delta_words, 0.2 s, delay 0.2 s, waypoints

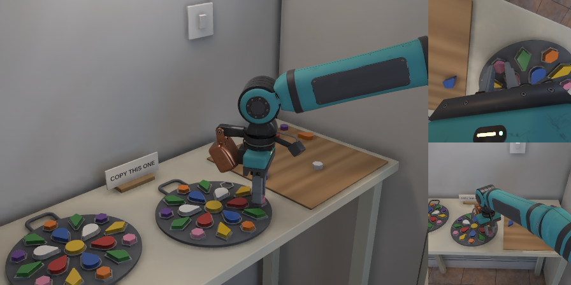R 90 564 938, 0 100 0, -30 0 -95, 22. Camera 597, -1 42 91, 100 2 0

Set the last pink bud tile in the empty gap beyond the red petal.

R down 8 tipaway 0 close 22
